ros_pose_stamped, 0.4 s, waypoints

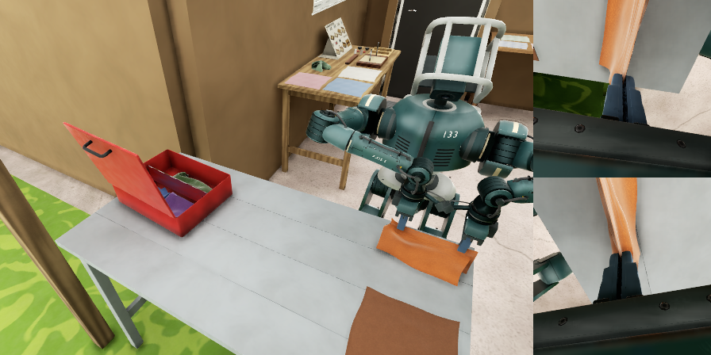R 348 23 120, 0 0 -100, 100 2 0, 2. L 347 193 121, 0 -2 -100, -100 -1 0, 2. Base. Camera 1143 58 833, -66 -45 -60, -55 84 -2
right_pose: {position: {x: 0.3483, y: 0.0233, z: 0.1195}, orientation: {x: 0.702, y: 0.712, z: 0.000, w: 0.000}}
right_gripper: {position: 0.0023}
left_pose: {position: {x: 0.3469, y: 0.1934, z: 0.1209}, orientation: {x: 0.711, y: -0.703, z: 0.006, w: 0.005}}
left_gripper: {position: 0.0022}
base: {forward: 0.0000, left: 0.0000, turn_left: 0.000}

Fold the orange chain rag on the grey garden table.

right_pose: {position: {x: 0.3478, y: 0.0220, z: 0.1250}, orientation: {x: 0.702, y: 0.712, z: -0.003, w: 0.002}}
right_gripper: {position: 0.0000}
left_pose: {position: {x: 0.3460, y: 0.1942, z: 0.1258}, orientation: {x: 0.711, y: -0.703, z: 0.002, w: 0.005}}
